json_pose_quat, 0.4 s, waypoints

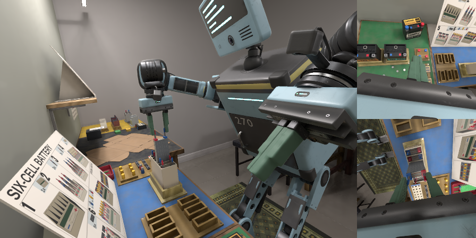R 486 -93 238, 0 0 -100, 100 1 0, 43. L 496 342 284, 69 -17 -70, -24 -97 0, 0. Base. Camera 674 485 408, -41 -88 -22, -89 44 -10
{"right": {"position": [0.486, -0.093, 0.238], "rotation": [0.002, -0.703, -0.711, -0.001], "gripper": 0.043}, "left": {"position": [0.496, 0.342, 0.284], "rotation": [0.048, 0.916, -0.112, 0.383], "gripper": 0.000}, "base": [0.000, 0.000, 0.000]}

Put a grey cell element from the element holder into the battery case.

{"right": {"position": [0.486, -0.093, 0.204], "gripper": 0.033}}
